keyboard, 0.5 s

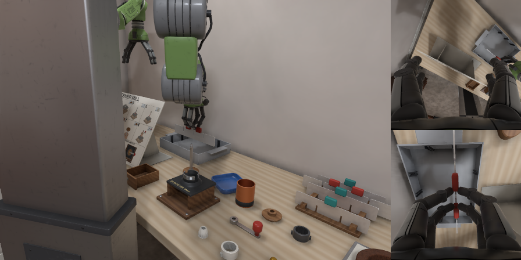R 0 336 1144, 1 100 -2, -73 -1 -68, 5, tips 18 -11 145, 18 10 145, -18 11 145, -18 -11 146. L -275 59 1314, 0 100 0, 97 0 -24, 126, tips 18 74 147, 18 -74 147, -18 -74 147, -18 74 147. Base. Camera 475, 1 30 95, 100 -2 0

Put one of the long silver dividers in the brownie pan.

R> a18 f21 w18 x5
